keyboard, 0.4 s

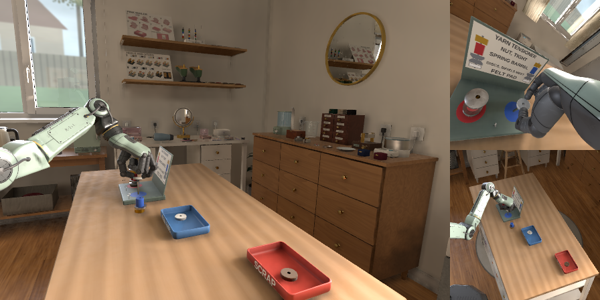R -294 271 892, 0 100 0, 100 0 -2, 12, tips 22 34 129, 23 76 131, 8 54 76, -13 52 68. Base. Camera 345, 0 18 98, 100 -2 0

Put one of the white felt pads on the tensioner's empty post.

> f15 w1 x12 thumb 1 -1 0 index 0 2 0
